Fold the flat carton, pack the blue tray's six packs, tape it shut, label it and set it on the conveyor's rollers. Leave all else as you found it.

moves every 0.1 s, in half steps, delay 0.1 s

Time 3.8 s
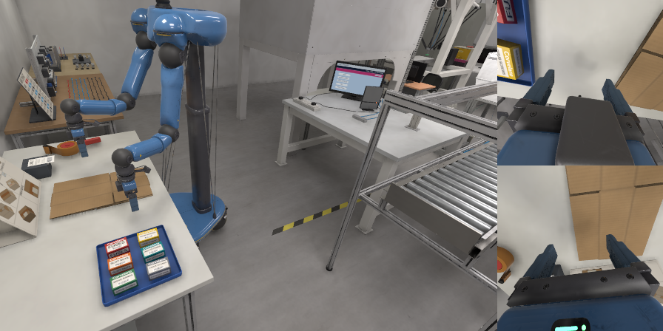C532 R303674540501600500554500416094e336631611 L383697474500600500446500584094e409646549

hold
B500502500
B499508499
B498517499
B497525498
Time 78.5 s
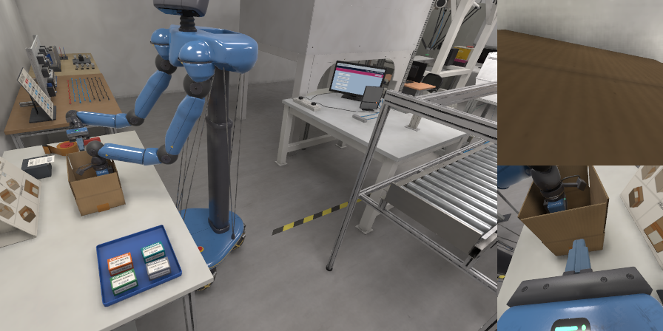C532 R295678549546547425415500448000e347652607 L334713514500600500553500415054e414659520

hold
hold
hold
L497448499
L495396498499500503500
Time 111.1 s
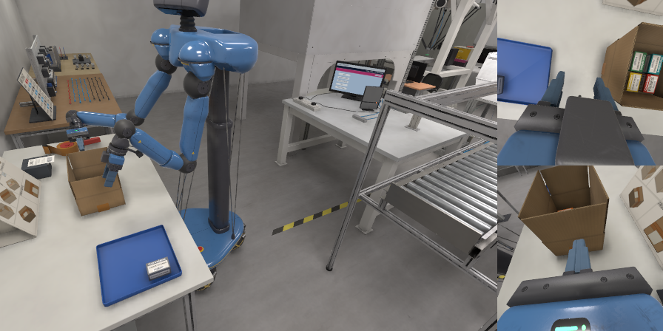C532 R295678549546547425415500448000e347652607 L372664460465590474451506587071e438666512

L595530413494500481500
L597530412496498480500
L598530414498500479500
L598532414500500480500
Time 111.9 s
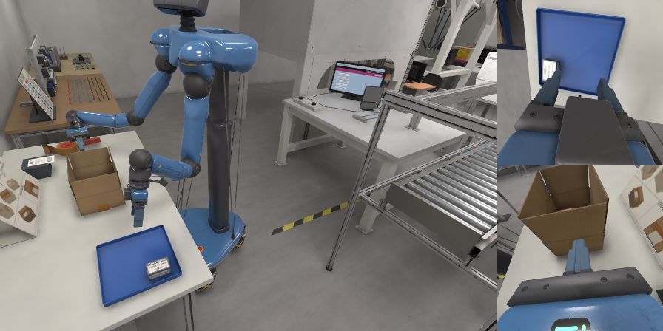C532 R295678549546547425415500448000e347652607 L415679420491597478456516589072e443664499

L594536415518502486500
L591544419523502488500
L568564440526502489500
L537582469525500491500
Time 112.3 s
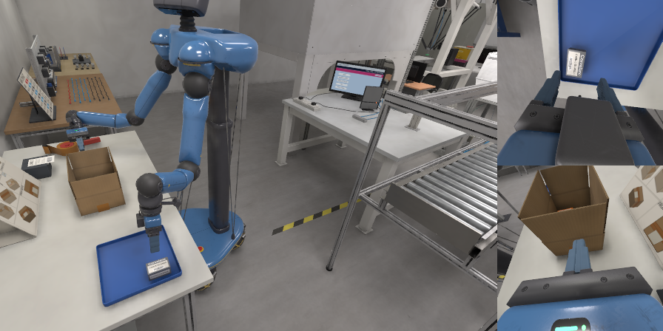C532 R295678549546547425415500448000e347652607 L431688405498600493459506591072e445658483

L513562490515500495500
L504524498
hold
hold
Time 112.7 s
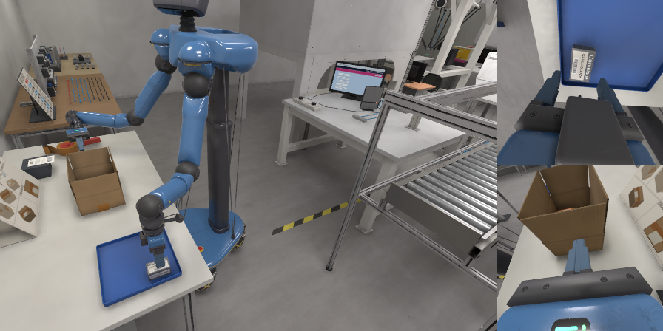C532 R295678549546547425415500448000e347652607 L432696404500600500459500591072e445657481

L502522499500498500500
L500544500500496500500
L498552501500496500500
L498550501500496500500
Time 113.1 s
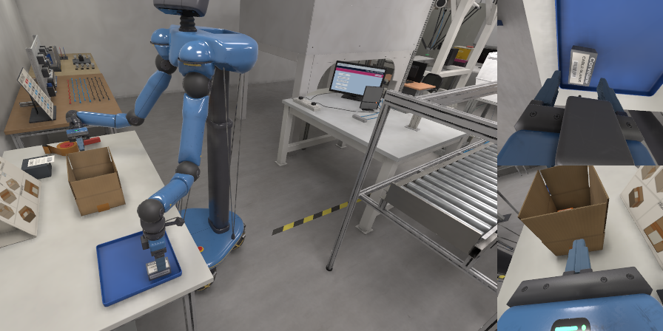C532 R295678549546547425415500448000e347652607 L432705404500600500456500590072e445658482

L500550500500496500500
L500546500500496500468
L500528500
L500508500498500501500
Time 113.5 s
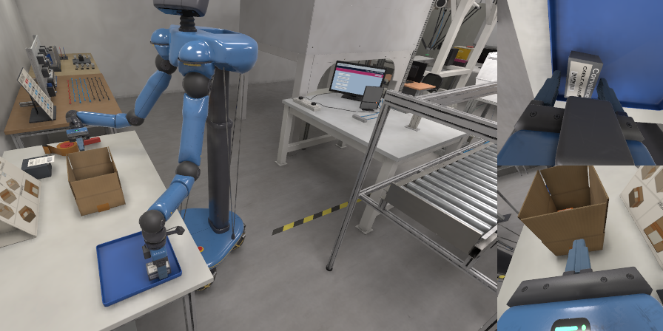C532 R295678549546547425415500448000e347652607 L432713404500600501454500589072e445658483

hold
hold
hold
hold
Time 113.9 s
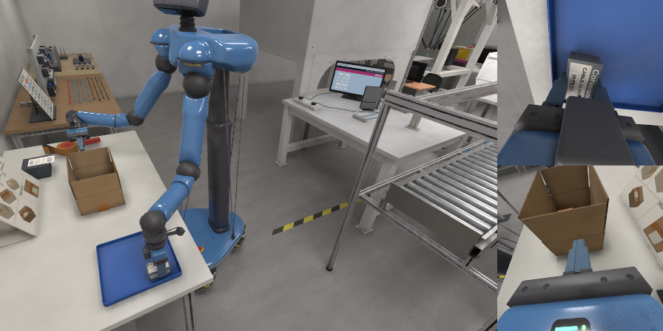C532 R295678549546547425415500448000e347652607 L432713404500600500455500589048e445658483

hold
L500492500
L500456500
L498416501
L486392513494500501500
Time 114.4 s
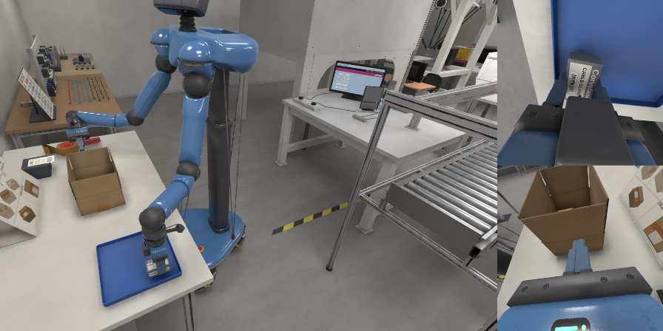C532 R295678549546547425415500448000e347652607 L432704404500600499455500589048e445658483

L470386526488500503500
L445404550481498506500
L423428568474498509500
L412446578474498511500
